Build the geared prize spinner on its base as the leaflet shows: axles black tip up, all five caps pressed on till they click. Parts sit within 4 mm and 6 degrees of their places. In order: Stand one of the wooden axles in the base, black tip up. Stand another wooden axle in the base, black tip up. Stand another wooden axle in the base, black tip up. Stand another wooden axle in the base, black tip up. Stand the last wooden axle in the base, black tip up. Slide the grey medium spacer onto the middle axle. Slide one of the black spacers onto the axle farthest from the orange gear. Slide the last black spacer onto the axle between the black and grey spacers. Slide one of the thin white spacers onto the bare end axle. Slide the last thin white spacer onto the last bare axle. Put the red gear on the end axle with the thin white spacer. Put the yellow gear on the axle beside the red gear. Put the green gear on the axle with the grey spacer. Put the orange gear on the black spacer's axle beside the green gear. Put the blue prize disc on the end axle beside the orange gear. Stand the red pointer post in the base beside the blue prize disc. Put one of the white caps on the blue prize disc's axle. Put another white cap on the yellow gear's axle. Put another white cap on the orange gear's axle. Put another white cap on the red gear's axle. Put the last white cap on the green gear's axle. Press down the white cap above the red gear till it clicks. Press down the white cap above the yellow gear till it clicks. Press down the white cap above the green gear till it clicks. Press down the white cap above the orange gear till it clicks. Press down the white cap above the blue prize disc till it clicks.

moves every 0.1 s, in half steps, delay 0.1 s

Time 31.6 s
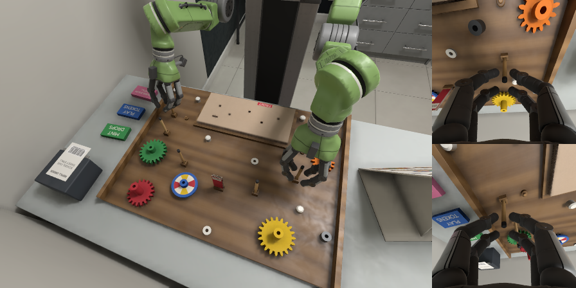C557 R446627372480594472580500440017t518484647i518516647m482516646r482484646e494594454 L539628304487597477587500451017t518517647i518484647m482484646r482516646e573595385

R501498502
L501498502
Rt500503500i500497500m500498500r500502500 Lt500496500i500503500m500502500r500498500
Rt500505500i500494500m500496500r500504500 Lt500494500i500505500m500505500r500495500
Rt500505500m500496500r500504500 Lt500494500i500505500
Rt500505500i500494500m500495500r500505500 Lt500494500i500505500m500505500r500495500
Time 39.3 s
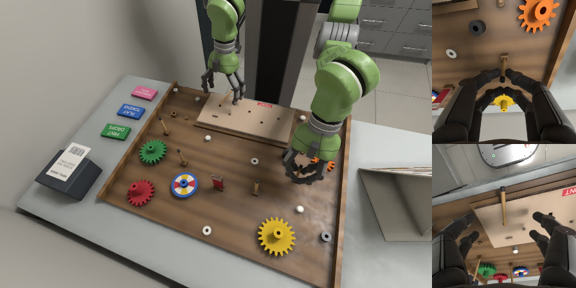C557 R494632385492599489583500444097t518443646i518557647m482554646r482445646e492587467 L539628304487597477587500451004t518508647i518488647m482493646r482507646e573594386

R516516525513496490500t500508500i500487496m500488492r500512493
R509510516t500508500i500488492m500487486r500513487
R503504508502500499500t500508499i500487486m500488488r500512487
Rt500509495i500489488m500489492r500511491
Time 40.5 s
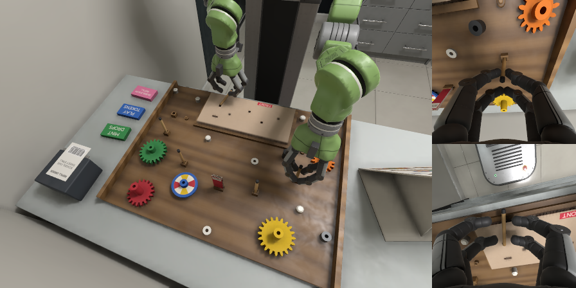C557 R498636391500600500585500447028t518475631i518519631m482518631r482482631e492586467 L539628304487597477587500451004t518508647i518488647m482493646r482507646e573594386

Rt500505500
Rt500501500i500499500m500499500r500501500
Rt500501499i500497499m500497499r500503499
Rt500502500i500500499m500499500r500500499
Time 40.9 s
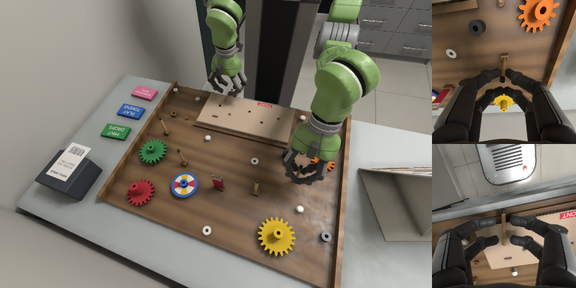C557 R498636391500600500585500447020t518480631i518516631m482517630r482484631e492586467 L539628304487597477587500451004t518508647i518488647m482493646r482507646e573594386

Ri500501500r500499500
hold
R501506502m500501500
R500514503
R500522503
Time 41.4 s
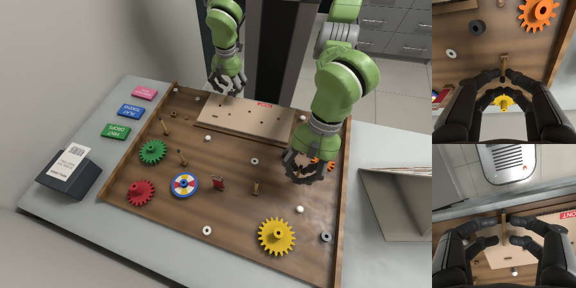C557 R498636391500600500585500447018t518483631i518517630m482516630r482483630e492586467 L539628304487597477587500451004t518508647i518488647m482493646r482507646e573594386

R500524503
R501520502
R501514502
hold
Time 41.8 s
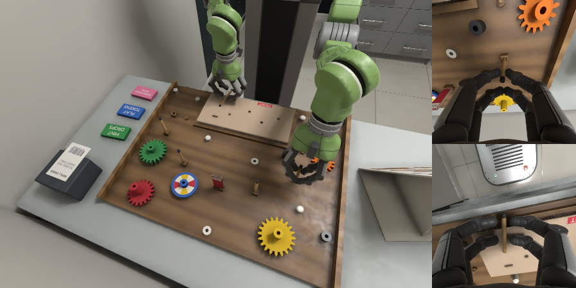C557 R498641391500600500585500447018t518483631i518517630m482517630r482483630e492588467 L539628304487597477587500451004t518508647i518488647m482493646r482507646e573594386

hold
hold
Rt500505500i500495500m500495500r500505500
hold
Rt500505500i500495500r500505500
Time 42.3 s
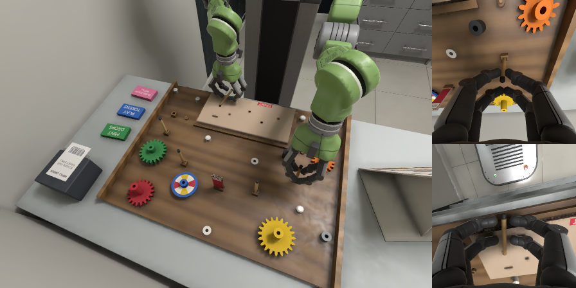C557 R498642391500600500585500447016t518484631i518516630m482516630r482484631e492588467 L539628304487597477587500451004t518508647i518488647m482493646r482507646e573594386

Rt500504500i500495500m500495500r500505500
Ri500495500m500495500r500505500
Rt500503500i500495500r500505500
Rt500499500i500499500m500499500r500501500
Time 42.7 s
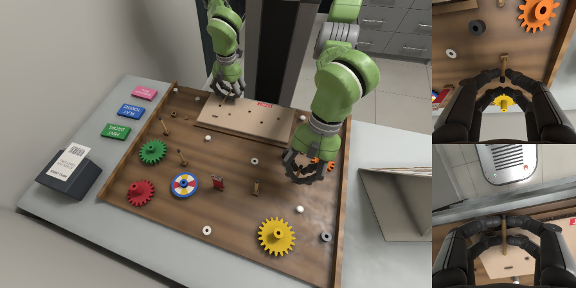C557 R498642391500600500585500447004t518490631i518510631m482510630r482490631e492588467 L539628304487597477587500451004t518508647i518488647m482493646r482507646e573594386

R501502502t500501498i500497498m500497498r500503498
Rt500503497i500495496m500495496r500505496
Ri500496497m500495497
Rt500502499
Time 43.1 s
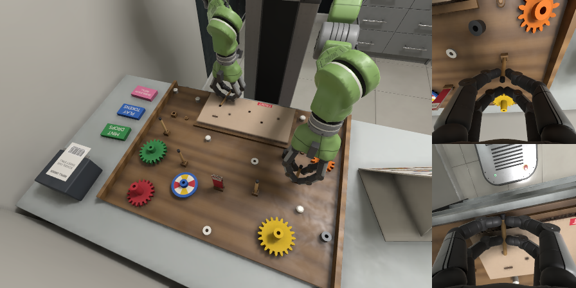C557 R498642391500600500585500447003t518490630i518509630m482509630r482491630e492588467 L539628304487597477587500451004t518508647i518488647m482493646r482507646e573594386

hold
hold
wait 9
R499490498500492500500
R498478494500478500500
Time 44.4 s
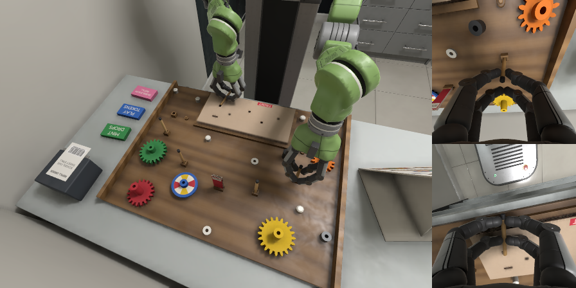C557 R498642391500600500585500447003t518490630i518509630m482509630r482491630e492588467 L539628304487597477587500451004t518508647i518488647m482493646r482507646e573594386

R500474487500454500500i500496498r500506497
R504478485500434500500t500503499i500495497m500494497
R505482486500422500500i500494497r500508496
R506484491500418500500t500504498i500493496m500492496r500508495
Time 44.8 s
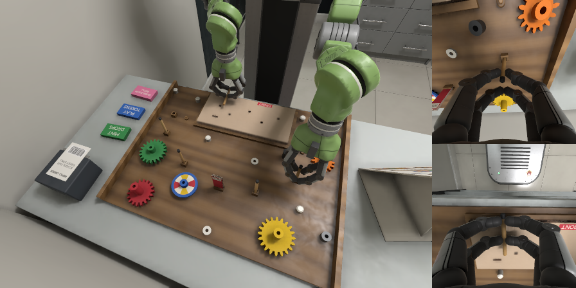C557 R498637388500600500596500474003t518490630i518509630m482509630r482490630e492588464 L539628304487597477587500451004t518508647i518488647m482493646r482507646e573594386

R507484492498416501500
R506486495498414501500
R509488498500414500500
R508488501500414500500r500509495
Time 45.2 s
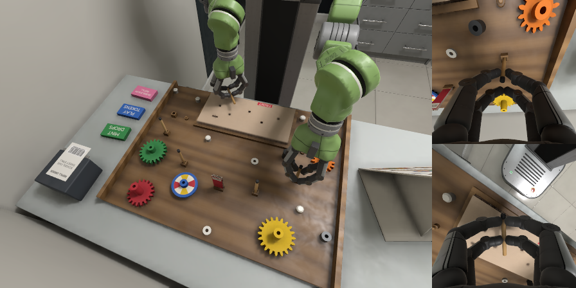C557 R499634387500600499595500533002t518490630i518509630m482509630r482490630e492590462 L539628304487597477587500451004t518508647i518488647m482493646r482507646e573594386

R507488502500414500500
R504488505500414500500
R502488506500416500500
R502488506501416502500e500498500
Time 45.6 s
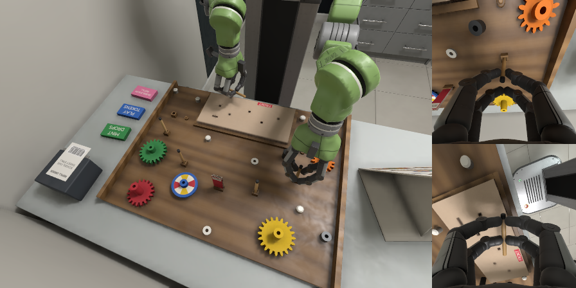C557 R501632387500600500558500581002t518490630i518509630m482509630r482491630e492591460 L539628304487597477587500451004t518508647i518488647m482493646r482507646e573594386

R500492507504414515500e497488500 Le500498500
R499494508503414530500e491490502
R494498509498414544500
R493496508491416547500
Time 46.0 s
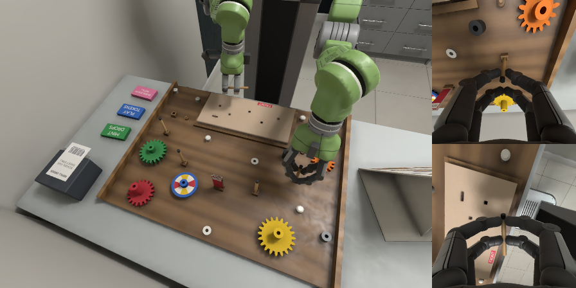C557 R500630388490599500501501600002t518490630i518509630m482509630r482491630e492590461 L539628304487597477587500451004t518508647i518488647m482493646r482507646e573594386

R492496506483416548500
R489496506479420546500
R487496502474440542500
R488496497470464540500
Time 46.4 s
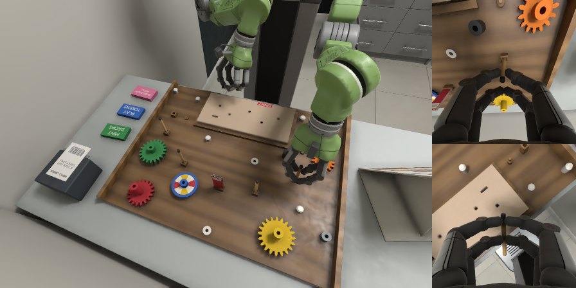C557 R498630388464590475444501583002t518490630i518509630m482509630r482491630e485598468 L539628304487597477587500451004t518508647i518488647m482493646r482507646e573594386

R490496493467484540500
R490496490466496538500
R492494489465500537500
R492492489465500537500
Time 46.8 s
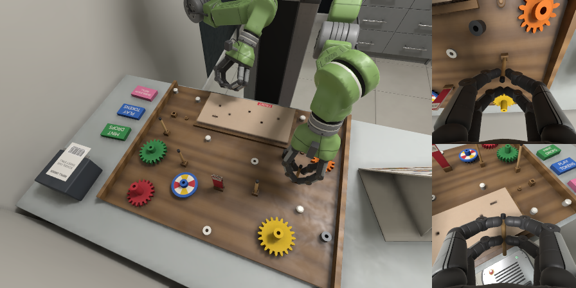C557 R495628386447569451431499573002t518490630i518509630m482509630r482491630e476600471 L539628304487597477587500451004t518508647i518488647m482493646r482507646e573594386

R490492490465500537500
R489492488465500537500t500503499
R488490487465500537500
R489488486465500534500
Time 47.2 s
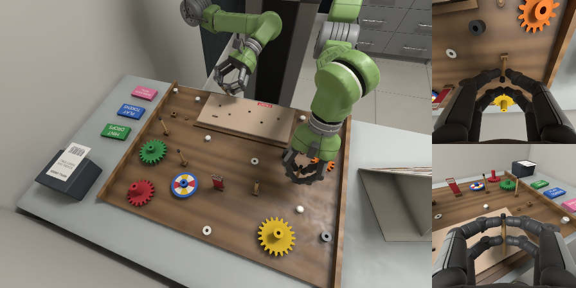C557 R493626383433540437431499573002t518490630i518509630m482509630r482491630e473602468 L539628304487597477587500451004t518508647i518488647m482493646r482507646e573594386

R488490484469500531500
R488492484473500528500
R489496488481500522500
R492502493486500515500
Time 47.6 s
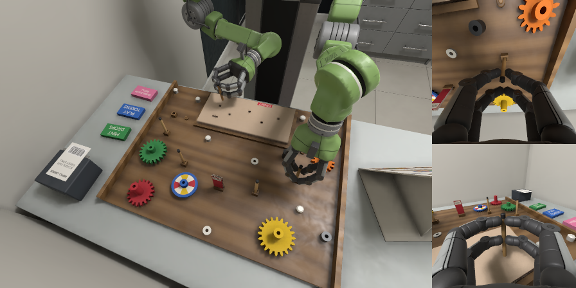C557 R490623379427509432432500573002t518490631i518509630m482509630r482490630e475603467 L539628304487597477587500451004t518508647i518488647m482493646r482507646e573594386

hold
R499502498
hold
hold
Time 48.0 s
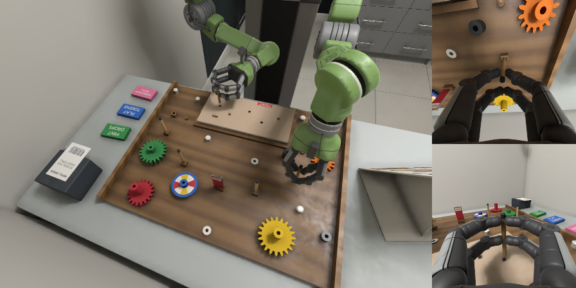C557 R489623378427500432432500573002t518490631i518509630m482509630r482490630e476604467 L539628304487597477587500451004t518508647i518488647m482493646r482507646e573594386

hold
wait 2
R502506503494500505500
R502510503490500507500
R502510503492500506500
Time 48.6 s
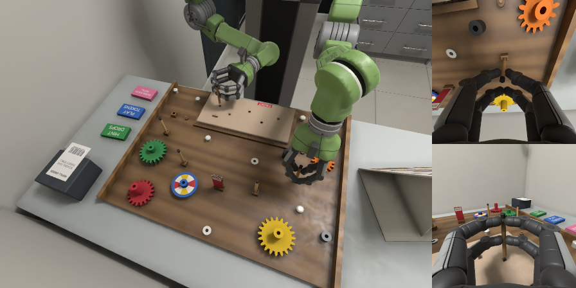C557 R489624378427498432432500573002t518490631i518509630m482509630r482490630e476604466 L539628304487597477587500451004t518508647i518488647m482493646r482507646e573594386

R500506503
R500506503
R501508502
R501510502
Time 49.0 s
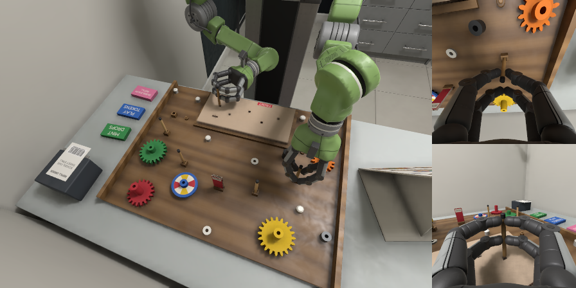C557 R489625378427494432432501573002t518490631i518509630m482509630r482490630e477605466 L539628304487597477587500451004t518508647i518488647m482493646r482507646e573594386

R501510502
hold
hold
hold
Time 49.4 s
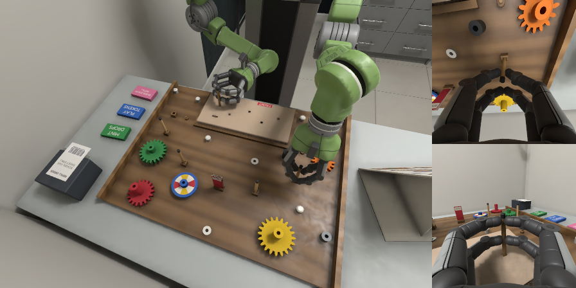C557 R489627378427494432432501573002t518490631i518509630m482509630r482490631e477605465 L539628304487597477587500451004t518508647i518488647m482493646r482507646e573594386

R500512503
R500522503
R500518500
R500506500
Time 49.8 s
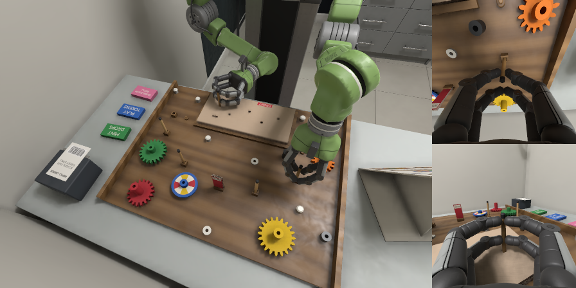C557 R489630378427494432432501573002t518490631i518508630m482509630r482490631e478606465 L539628304487597477587500451004t518508647i518488647m482493646r482507646e573594386

Rt500503498i500494497r500509494
Rt500503497m500492495r500509494
Rt500502498m500494496r500507496
Rt500501500i500499500m500498499r500502499
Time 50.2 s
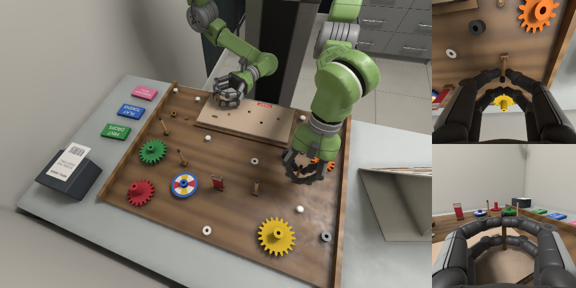C557 R489630378427494432432501573000t518492629i518504628m482509630r482491630e478606465 L539628304487597477587500451004t518508647i518488647m482493646r482507646e573594386

R501500502t500499501i500501500m500501500r500499500
Rt500498501r500498500
Rt500497500i500502500m500502500r500497500
Rt500497500i500503500m500503500r500497500
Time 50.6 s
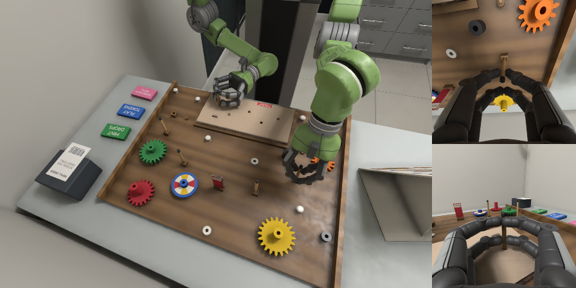C557 R489631378427494432432501573000t518490630i518505628m482510630r482490630e478606465 L539628304487597477587500451004t518508647i518488647m482493646r482507646e573594386

R500500503t500494500i500509501m500506500r500494500
Rt500489501i500515502m500511500r500489500
R501496502t500490501i500514502m500510500
R501474502
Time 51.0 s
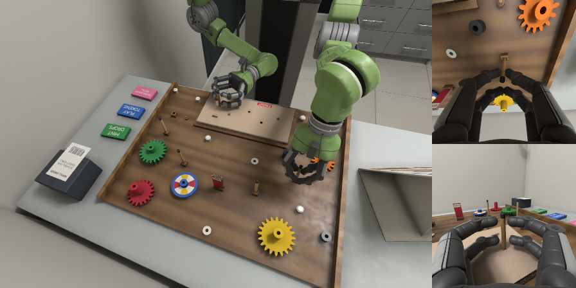C557 R489631378427494432432501573019t518481631i518516629m482518630r482482630e478606465 L539628304487597477587500451004t518508647i518488647m482493646r482507646e573594386

R501444502t500498500
R500408503
R500384500502500499500
R502388489510500490500
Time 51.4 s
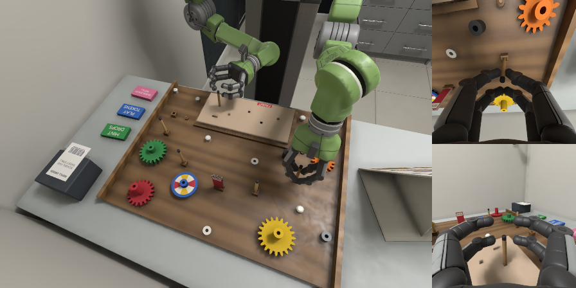C557 R489617378427495432431501573029t518477631i518522630m482523630r482477630e476604467 L539628304487597477587500451004t518508647i518488647m482493646r482507646e573594386

R505408476520500477500 L501494502
R505434464529500468500 L501476502
R505456456533500465500 L501454502
R501472454535500463500 L498432507
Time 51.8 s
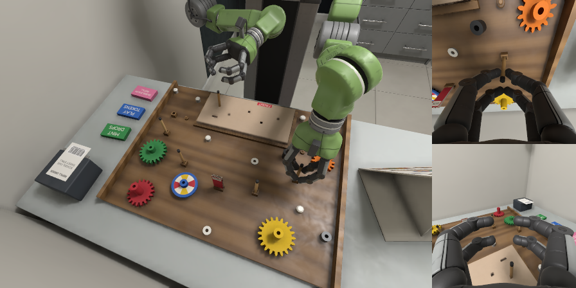C557 R489601372428519433432501573029t518477631i518522630m482523630r482477630e478602467 L539625304487597477587500451004t518508647i518488647m482493646r482507646e573594385

R497482457535500461500 L494422519500502500500
R494490459535500461500 L481432552500506500500
R492494463535500461500 L468454587500510500500
R492498466537500459500 L460480613502514499500
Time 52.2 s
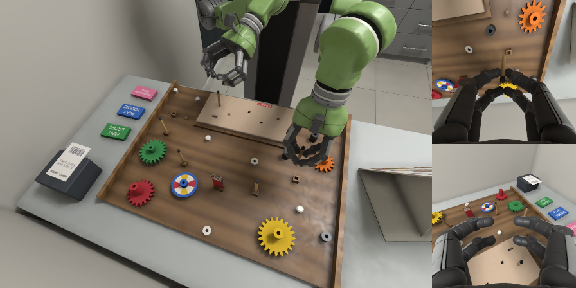C557 R489599363438553443432501574029t518477631i518522630m482523630r482477630e489601459 L537611311487596477586500449004t518508647i518488647m482493646r482507646e572589385

R489500468537498459500 L457502623502518499500
R487504470537498459500 L456520624502520499500
R484506472537500459500 L456530621503518500500
R482508473537504459500 L460532610503514500500
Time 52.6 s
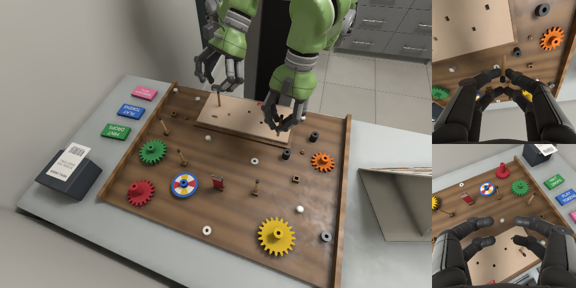C557 R487600357457581461432500574029t518477631i518522630m482523630r482477630e496595444 L528612335485596479579499439004t518508647i518488647m482493646r482507646e574591400

R481508474536512458500 L467530595501510502500
R485510476531534454500 L477526570501506502500
R486510478526558455500 L487520545502504499500
R483512478522572453500 L492512526
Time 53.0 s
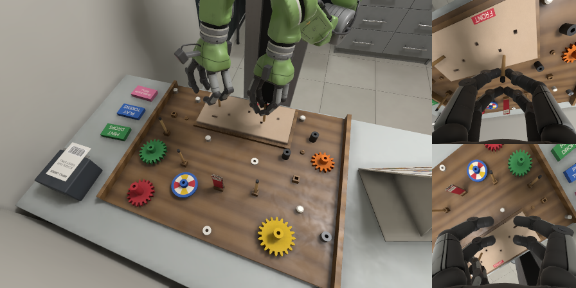C557 R483603352481597487446501584029t518477631i518522630m482523630r482477630e494580430 L522617352483596480575500434004t518508647i518488647m482493646r482507646e579596411

R479514476517580450500e464444449 Le501504502
R473516478510584447500
R470516480501584449500 L501498502501500502500
R466518485495584464500
